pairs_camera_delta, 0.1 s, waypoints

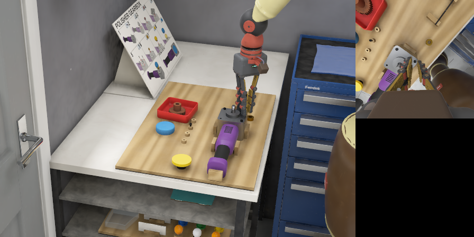R 214 -35 1854, -3 88 48, 91 -17 37, 15. Base. Camera 943, 2 -88 -48

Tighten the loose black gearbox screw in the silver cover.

position x=+1 y=+0 z=+1 rotation rx=+0.1 ry=-0.2 rz=-0.4 grip=-1 | base forward=+0 left=+0 turn_left=+0.0
